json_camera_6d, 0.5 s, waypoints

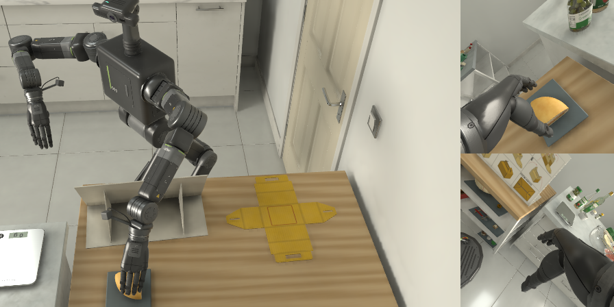R -703 -71 1985, -5 72 69, 34 66 -67, 96, tips 15 -12 123, 21 106 124, 4 106 125, -13 107 122, -28 104 102. L -311 367 1576, -17 66 73, 6 -73 68, 96, tips 15 11 123, 21 -105 124, 4 -105 125, -13 -106 121, -28 -104 102. Base. Camera 1466, 5 -73 -69
{"right": {"position": [-0.703, -0.071, 1.985], "rotation": [0.940, -0.203, 0.275, 0.339, 0.661, -0.670], "gripper": 0.096, "thumb": [0.015, -0.012, 0.123], "index": [0.021, 0.106, 0.124], "middle": [0.004, 0.106, 0.125], "ring": [-0.013, 0.107, 0.122], "little": [-0.028, 0.104, 0.102]}, "left": {"position": [-0.311, 0.367, 1.576], "rotation": [-0.983, -0.163, -0.086, 0.062, -0.734, 0.676], "gripper": 0.096, "thumb": [0.015, 0.011, 0.123], "index": [0.021, -0.105, 0.124], "middle": [0.004, -0.105, 0.125], "ring": [-0.013, -0.106, 0.121], "little": [-0.028, -0.104, 0.102]}, "base": [0.000, 0.000, 0.000]}

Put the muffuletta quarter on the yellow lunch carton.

{"right": {"position": [-0.704, -0.071, 1.985], "rotation": [0.940, -0.203, 0.275, 0.339, 0.661, -0.670], "gripper": 0.096, "thumb": [0.015, -0.012, 0.123], "index": [0.021, 0.106, 0.124], "middle": [0.004, 0.106, 0.125], "ring": [-0.013, 0.107, 0.122], "little": [-0.028, 0.104, 0.102]}, "left": {"position": [-0.313, 0.411, 1.620], "rotation": [-0.981, -0.174, -0.080, 0.075, -0.732, 0.677], "gripper": 0.096, "thumb": [0.015, 0.009, 0.124], "index": [0.021, -0.103, 0.125], "middle": [0.004, -0.103, 0.125], "ring": [-0.013, -0.103, 0.121], "little": [-0.028, -0.102, 0.103]}, "base": [0.000, 0.000, 0.000]}
